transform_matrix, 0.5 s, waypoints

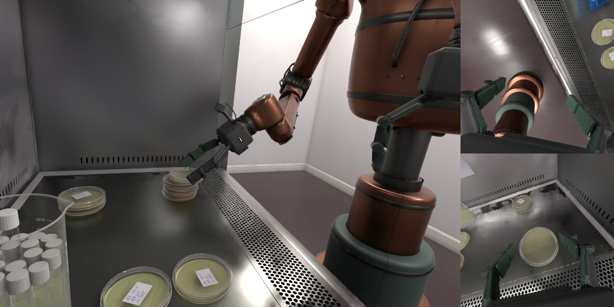R 322 -540 851, 51 -57 -64, -75 -66 0, 106. L 428 -60 973, 0 0 -100, 0 -100 0, 138. Camera 876 -214 1084, -90 -35 -27, -39 92 10
right matrix: 0.425 -0.747 0.511 0.322 -0.481 -0.665 -0.572 -0.540 0.767 -0.003 -0.642 0.851; gripper: 0.106
left matrix: 1.000 0.001 -0.001 0.428 0.001 -1.000 0.000 -0.060 -0.001 0.000 -1.000 0.973; gripper: 0.138

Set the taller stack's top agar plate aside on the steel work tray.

right matrix: 0.356 -0.742 0.569 0.299 -0.394 -0.671 -0.628 -0.517 0.847 0.000 -0.531 0.829
left matrix: 1.000 0.000 -0.001 0.428 0.000 -1.000 0.000 -0.060 -0.001 0.000 -1.000 0.973
